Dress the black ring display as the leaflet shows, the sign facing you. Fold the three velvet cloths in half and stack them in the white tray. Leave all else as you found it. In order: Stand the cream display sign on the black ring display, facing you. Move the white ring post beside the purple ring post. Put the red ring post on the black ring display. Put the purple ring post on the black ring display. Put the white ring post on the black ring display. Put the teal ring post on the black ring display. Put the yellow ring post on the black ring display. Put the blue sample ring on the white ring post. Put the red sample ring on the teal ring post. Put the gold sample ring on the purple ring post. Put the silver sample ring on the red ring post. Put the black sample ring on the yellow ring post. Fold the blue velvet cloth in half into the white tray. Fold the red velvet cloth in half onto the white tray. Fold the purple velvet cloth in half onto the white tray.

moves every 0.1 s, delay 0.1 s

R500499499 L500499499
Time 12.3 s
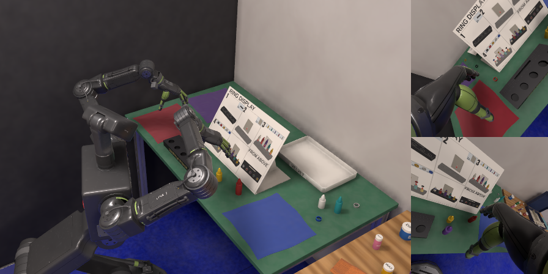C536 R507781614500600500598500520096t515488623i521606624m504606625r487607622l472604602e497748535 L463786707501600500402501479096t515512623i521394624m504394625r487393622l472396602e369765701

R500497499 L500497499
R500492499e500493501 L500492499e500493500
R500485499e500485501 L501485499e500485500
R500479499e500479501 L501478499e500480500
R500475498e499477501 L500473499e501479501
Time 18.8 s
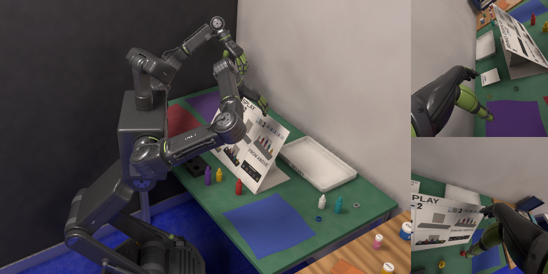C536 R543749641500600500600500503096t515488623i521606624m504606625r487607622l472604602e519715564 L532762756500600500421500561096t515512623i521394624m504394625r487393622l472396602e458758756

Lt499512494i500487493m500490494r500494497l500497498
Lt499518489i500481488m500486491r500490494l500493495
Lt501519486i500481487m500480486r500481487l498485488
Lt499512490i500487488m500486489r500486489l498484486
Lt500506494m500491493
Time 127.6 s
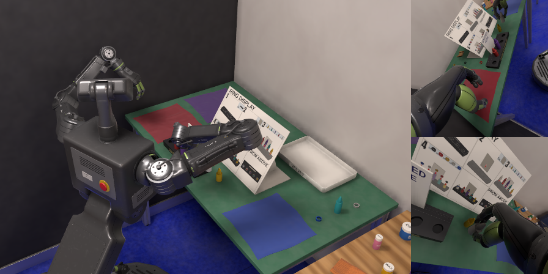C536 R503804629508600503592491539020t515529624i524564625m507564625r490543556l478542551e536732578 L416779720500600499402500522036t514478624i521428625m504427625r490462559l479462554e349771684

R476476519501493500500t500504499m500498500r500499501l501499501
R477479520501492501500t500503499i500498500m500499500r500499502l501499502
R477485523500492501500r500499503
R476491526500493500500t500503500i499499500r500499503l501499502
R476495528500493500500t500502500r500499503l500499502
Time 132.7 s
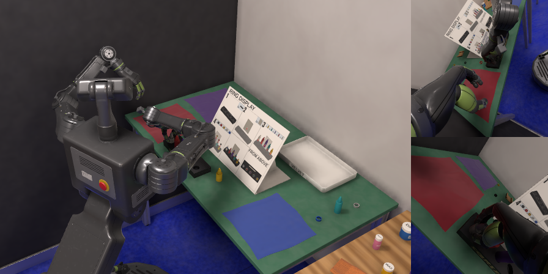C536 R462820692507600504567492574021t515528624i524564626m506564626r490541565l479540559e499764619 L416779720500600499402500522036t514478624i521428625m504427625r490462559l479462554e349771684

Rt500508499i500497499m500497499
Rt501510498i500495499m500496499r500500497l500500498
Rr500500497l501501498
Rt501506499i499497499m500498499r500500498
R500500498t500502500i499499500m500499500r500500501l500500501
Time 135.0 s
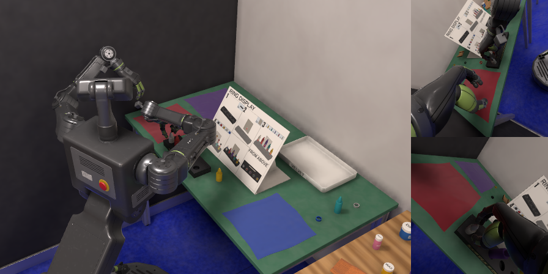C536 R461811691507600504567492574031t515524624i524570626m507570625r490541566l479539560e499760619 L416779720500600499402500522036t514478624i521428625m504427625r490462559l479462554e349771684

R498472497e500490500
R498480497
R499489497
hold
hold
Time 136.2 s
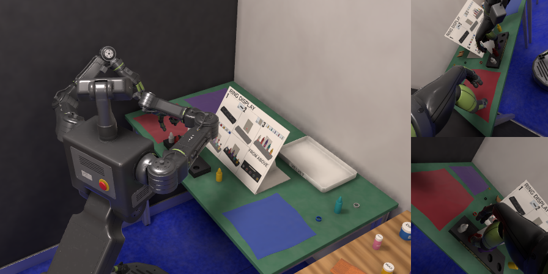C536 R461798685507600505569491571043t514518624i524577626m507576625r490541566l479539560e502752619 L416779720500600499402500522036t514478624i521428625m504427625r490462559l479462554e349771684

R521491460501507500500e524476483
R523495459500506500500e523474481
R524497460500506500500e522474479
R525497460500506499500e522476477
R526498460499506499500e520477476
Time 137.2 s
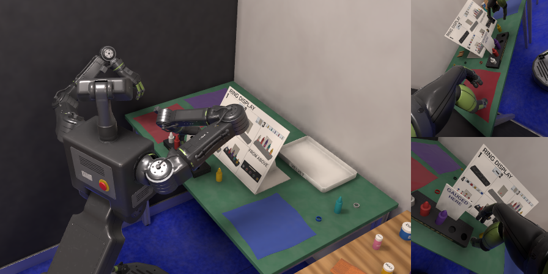C536 R488794645509599507583489555046t514517624i524578626m507577626r490541566l479539560e525727593 L416779720500600499402500522036t514478624i521428625m504427625r490462559l479462554e349771684

R532496466499505499500
R533496466500505499500
R534496467500505499500
R535496469500505500500
R536496472500505500500
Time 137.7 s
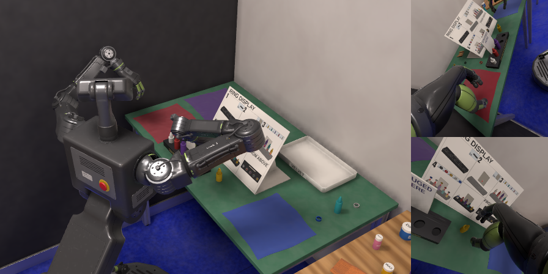C536 R506792627511599506587488548046t514517624i524578626m507577626r490541566l479539560e537728571 L416779720500600499402500522036t514478624i521428625m504427625r490462559l479462554e349771684

R538496475500504499500
R540496476500504499500
R540495476500504499500e503513446
R540495476500504499500
R539495477500504499500
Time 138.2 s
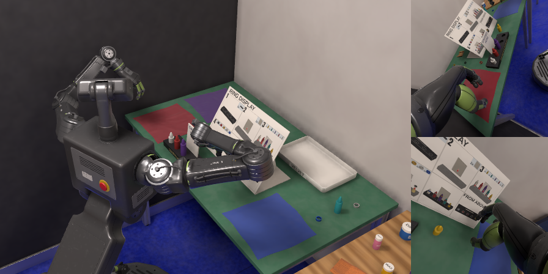C536 R526790614512599505590487541046t514517624i524578626m507577626r490541566l479539560e542734541 L416779720500600499402500522036t514478624i521428625m504427625r490462559l479462554e349771684

R540496477501504499500
R540496477501504499500 L500499499
R541497478500504499500
R541498481500503499500
R542501484500503499500
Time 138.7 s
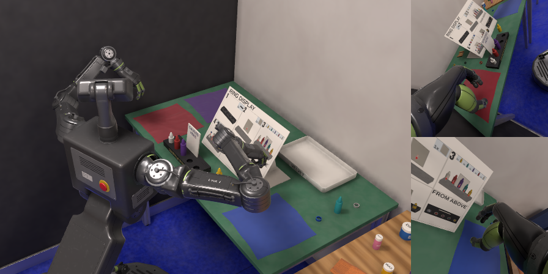C536 R548789602513599504593486534046t514517624i524578626m507577626r490541566l479539560e538745518 L416779719500600499402500522036t514478624i521428625m504427625r490462559l479462554e349771684

R543502487500503499500
R544502488
R544502488501502499500
R544503488501503499500
R543503488500503499500
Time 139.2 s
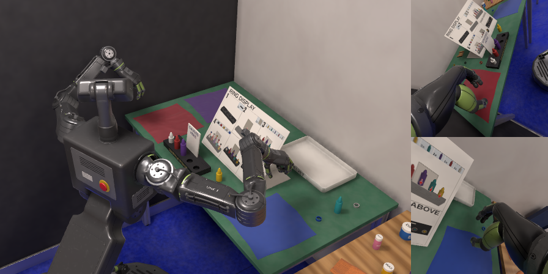C536 R572790595514599504594486530046t514517624i524578626m507577626r490541566l479539560e535751509 L416779720500600499402500522036t514478624i521428625m504427625r490462559l479462554e349771684

R544503488500503499500
R544503488
R544503489501502499500
R543503489501503499500
R543502489501503499500
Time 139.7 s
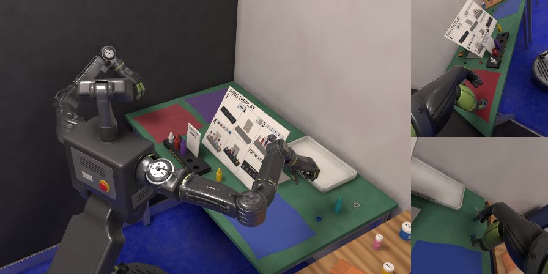C536 R596793589514599503595485526046t514517624i524578626m507577626r490541566l479539560e535751510 L416779719500600499402500522036t514478624i521428625m504427625r490462559l479462554e349771684

R543503490501502499500e505493513
R542506492500502499500e508490518
R542508496500502499500
R541513499
R539517501501502499500
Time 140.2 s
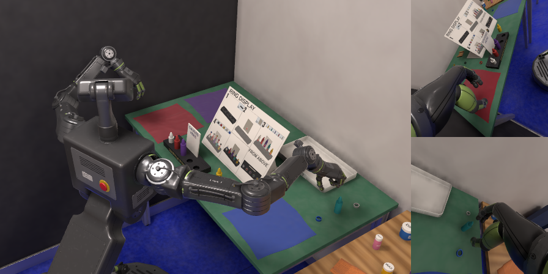C536 R620797584515599503596485522046t514517624i524578626m507577626r490541566l479539560e538748518 L416779719500600499402500522036t514478624i521428625m504427625r490462559l479462554e349771684

R531515502
R522510503
R511504502
hold
hold
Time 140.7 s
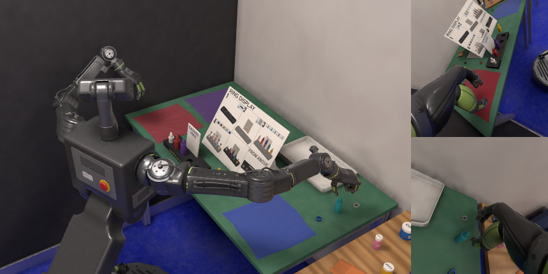C536 R633803585515599503597484521046t514517624i524578626m507577626r490541566l479539560e543748530 L416779719500600499402500522036t514478624i521428625m504427625r490462559l479462554e349771684

hold
hold
hold
R498499501
hold
hold
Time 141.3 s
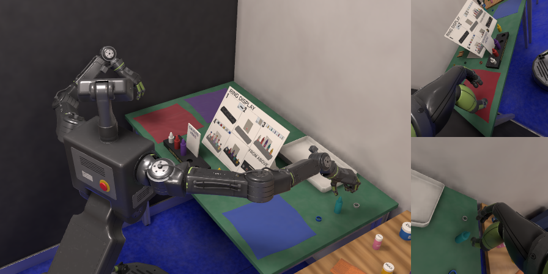C536 R633803585516599503597484521046t514517624i524578626m507577626r490541566l479539560e542748530 L416779719500600499402500522036t514478624i521428625m504427625r490462559l479462554e349771684

R498498500
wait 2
R499504500
R498509500
R497515501
R497519501
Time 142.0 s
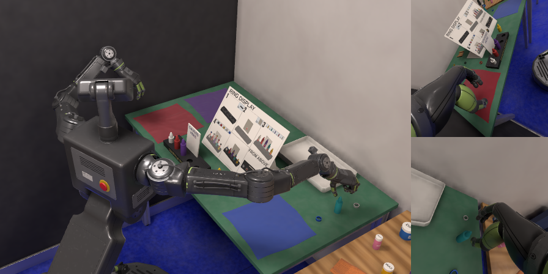C536 R632805585516599503597484521046t514517624i524578626m507577626r490541566l479539560e543748531 L416779719500600499402500522036t514478624i521428625m504427625r490462559l479462554e349771684

R498521501
R498520500
R498518500
R499515499
R499512499
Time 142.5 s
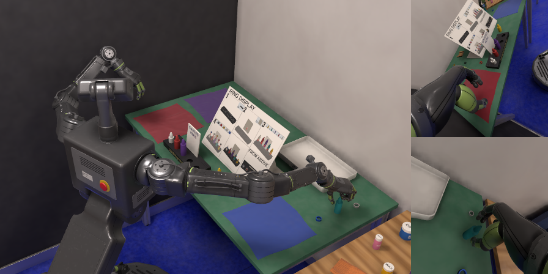C536 R632816586516599503597484521046t514517624i524578626m507577626r490541566l479539560e543751533 L416779719500600499402500522036t514478624i521428625m504427625r490462559l479462554e349771684

R499508500
R499503500500500500500
hold
hold
hold
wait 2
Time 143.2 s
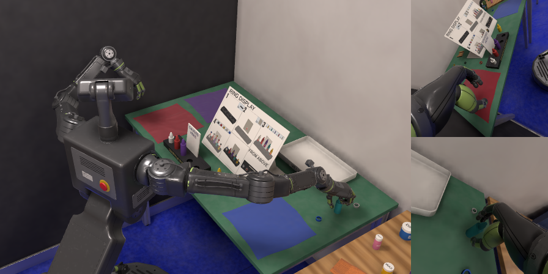C536 R632821586515599503597484521046t514517624i524578626m507577626r490541566l479539560e543753534 L416779719500600499402500522036t514478624i521428625m504427625r490462559l479462554e349771684

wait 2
Rt501512500i500488500m500488500
hold
Rt500502500i500497500m500498500
Rt500506499i499497499m500497499l500500499
Rt500511498i499495499m499495498r500500497l500500497
Rt501516496i499492498m499491497l501500497
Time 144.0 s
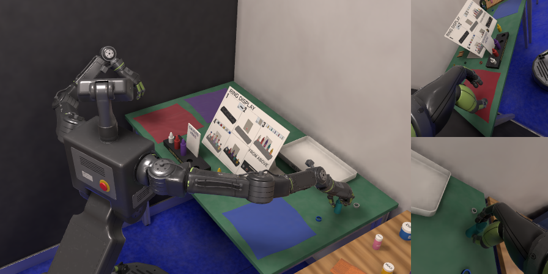C536 R632821586515599503597484521029t515525624i524569625m507569625r490541566l479539560e543753534 L416779719500600499402500522036t514478624i521428625m504427625r490462559l479462554e349771684

Ri500494498r500500497
Rt501511497i499493498r500500497l501501497
Rm500495499
Rr500500497l500500498
Rr499500497l500500498
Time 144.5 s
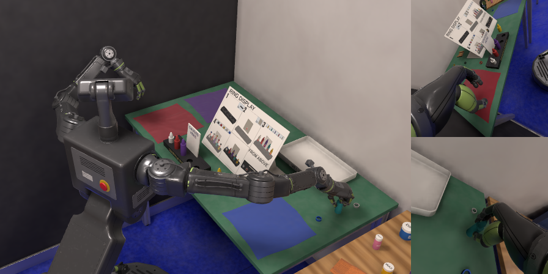C536 R632821586515599503597484521019t515531624i523566625m506565624r491541561l480540555e543753534 L416779719500600499402500522036t514478624i521428625m504427625r490462559l479462554e349771684

hold
hold
R499496499t501512497i500493499r500501498l500501498
R499494499
R499490500
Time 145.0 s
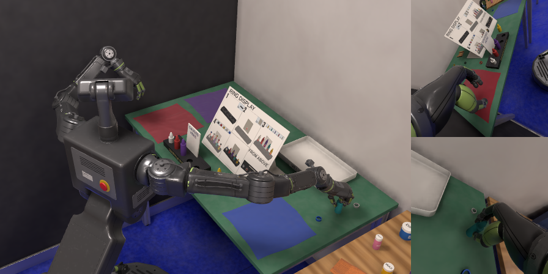C536 R632820586515599503597484521019t515531624i524565625m506564625r490541557l479540552e543753534 L416779719500600499402500522036t514478624i521428625m504427625r490462559l479462554e349771684

R498487500t501510497i499494498m500496499r500502499l500501499
R498485500t501508498i499495499m500497499
R499484500t501506498i499496499m500498499
R499482499
R499481499t501505499i499496499l500500501
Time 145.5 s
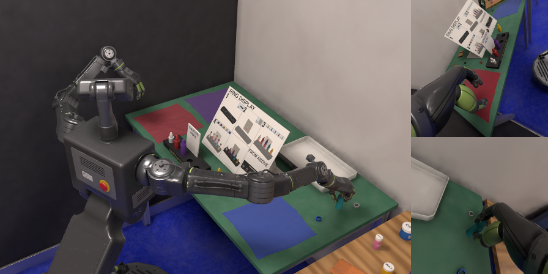C536 R632813586516599503597484521020t515530624i524566625m506565625r490543556l478542551e543751532 L416779719500600499402500522036t514478624i521428625m504427625r490462559l479462554e349771684

R499484499t501506499r500500501
R499488500t501508498i499495498
R499494500i499495499
R499497500t501509498m500497500r499500499l501500499
R499498500t501509498i499494499
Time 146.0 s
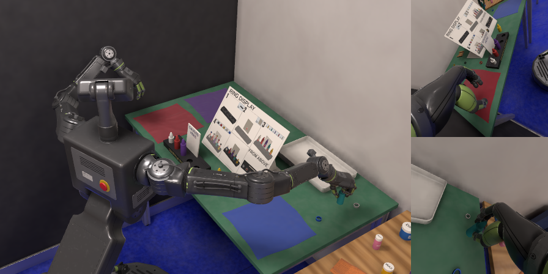C536 R632808586515599503597484521020t515530624i523566625m506564625r490543557l478542552e543749531 L416779719500600499402500522036t514478624i521428625m504427625r490462559l479462554e349771684

hold
R498497500t500507498i500495499m500498499
R492494500t500505499i500496499r500500501l500500501
R484489499t500504499i500497499m501499499r500500502l500500502e496495486
R474483499500499500500t500503499m501500500r500499503l501499503e494493479
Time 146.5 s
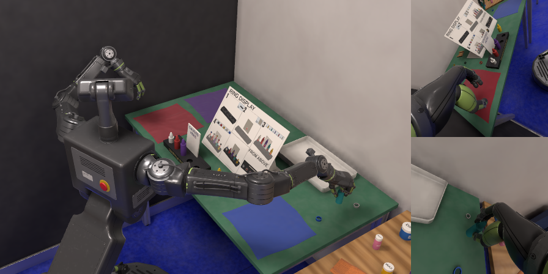C536 R630807586515599503597484521020t515530624i524565626m506564625r490542557l478542551e542749530 L416779719500600499402500522036t514478624i521428625m504427625r490462559l479462554e349771684

R468478499500498500500i499498499r500499503e492497474
R465477499t501504499l501499502
R464477499500498500500t501506498i499497499m500498499
R463480501t501509498i499495499m500497499r500500499l500500499
R463483503499498501500t501510498m499496499r500501498
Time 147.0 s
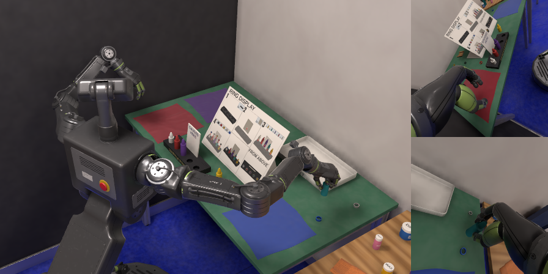C536 R613796586516599504596484523021t515530624i523565625m507565625r490541560l479540554e538748516 L416779719500600499402500522036t514478624i521428625m504427625r490462559l479462554e349771684

R462488506t502512497i499493498m499495498r500501497l500501498
R461492508500498500500t502511497l500501498
R460495509500498500500t501509498i499494499m500497499r500501498
R460496509500498501500t501508498i499495499
R460496509500498501500t501507498
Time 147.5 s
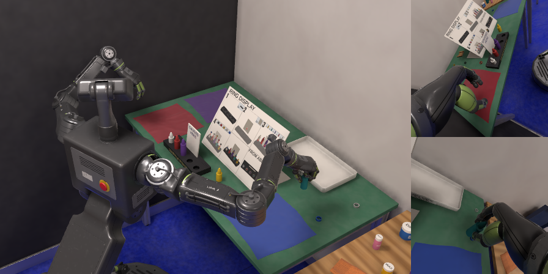C536 R592792590516599504595484526020t515530624i523565625m506564625r490543557l478541552e535751509 L416779719500600499402500522036t514478624i521428625m504427625r490462559l479462554e349771684

R460496509500498501500i500496499m500498500
R460496509500498501500t500505499m500499500
R460496509499497500500i500497499r500499501l501500501
R460496509t500504499r500499502
R460495510500498501500t501504499r500499502l501499502
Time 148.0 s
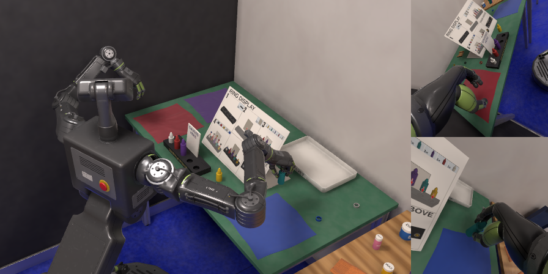C536 R571790595516599504594484530020t515529624i524565625m506565625r490542557l478541552e534751508 L416779719500600499402500522036t514478624i521428625m504427625r490462559l479462554e349771684

R460496510500498501500m500499499r500499502
R460496509500498500500l500499502
R461497510500498500500t501505499r500500501e506487516
R462498512500498501500t501507498
R463498515500498501500t501508498i499496499m500498499r500501499l500501499
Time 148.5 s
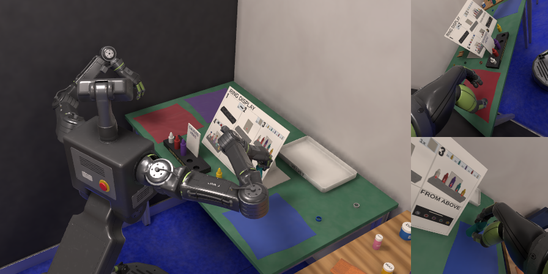C536 R550788601515599505593484533021t515529624i524565625m506565625r490541560l478540554e537748514 L416779719500600499402500522036t514478624i521428625m504427625r490462559l479462554e349771684

R463501517r500501498l501501498
R464502519500499500500t501508498i499495499m500497499r500501497
R464502519500498500500t501509498i499494499l500501498
R464503519e504480547
R465502519r500501499
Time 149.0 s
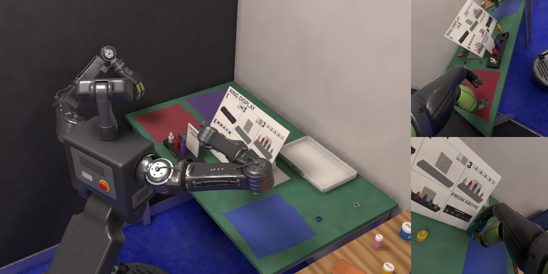C536 R531789611515599506592484536020t515530624i523565625m506564625r490543557l478541552e542739533 L416779720500600499402500522036t514478624i521428625m504427625r490462559l479462554e349771684

R465502519500499500500t501508498i499495499
R464502519500498501500t500506499i500496499m500498500
R464502519500498501500r500499500e490485551
R466503520t500505499m500499500r500499501l501499501e484479551
R468503522500499500500t501504499i499497499r500499502l501499502e479478550
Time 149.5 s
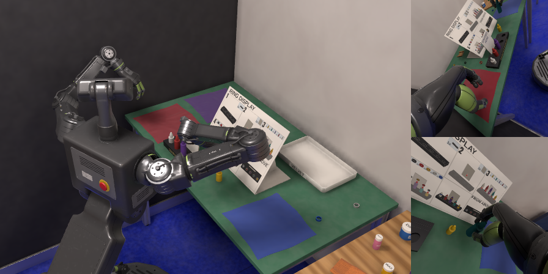C536 R512791622515599506591484538020t515530624i524565626m506564625r490543557l478542551e540730560 L416779720500600499402500522036t514478624i521428625m504427625r490462559l479462554e349771684

R470503524t501503499i499498499r500499503l501499502e476480546
R472503527501499500500t501502500i500499500m501500500r500499503l500499503e475487543
R474504529502499500500r500499503
R475504529t500504499
R475504528501499500500t500503499l501500501e474497534
